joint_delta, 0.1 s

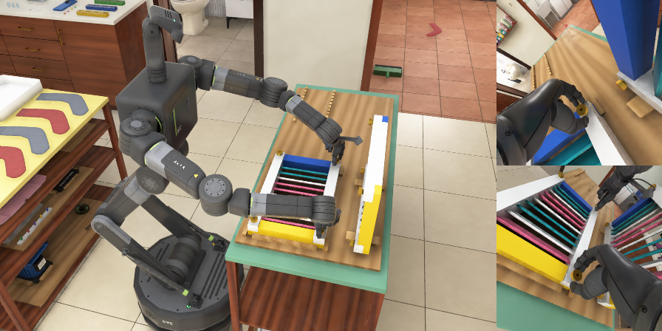R joints 78 24 -71 37 108 -79 -81, 612 -189 80, 0 0 -100, 3 100 0, 28, tips 15 25 124, 24 69 125, 7 68 125, -10 40 66, -21 39 60. L joints 78 12 -79 54 43 -107 119, 610 192 80, 0 0 -100, -14 -99 0, 29, tips 15 -25 124, 24 -69 126, 6 -69 126, -10 -41 66, -22 -39 59. Torso joints 291. Base. Camera 703 -1222 1171, -24 74 -63, 96 28 -3

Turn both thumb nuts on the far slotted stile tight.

R498504500509499506511496t500504500i500498500m500496500r500500500l500500500 L500503499505499503495495t500497500i499506500m500504500r500500499l501500500 B500500500
